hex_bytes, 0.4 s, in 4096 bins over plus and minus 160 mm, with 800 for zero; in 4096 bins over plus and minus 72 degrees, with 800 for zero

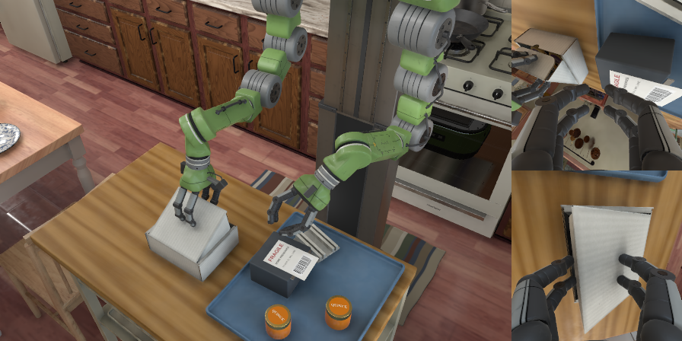R -193 891 843, -11 98 -16, -56 -19 -81, 64, tips 18 -40 146, 18 40 146, -18 40 146, -18 -40 147. L 22 860 762, -70 65 -31, 66 42 -63, 21, tips 18 19 147, 18 -19 146, -18 -19 147, -18 19 147. Base. Camera 1004, -3 67 75, 100 4 0

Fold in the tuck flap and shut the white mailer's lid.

7FE78E80C7B38067F97FA800800800800800800800800800800800800701AB67A5880A13747D3B800800800800800800800800800800800800800800800
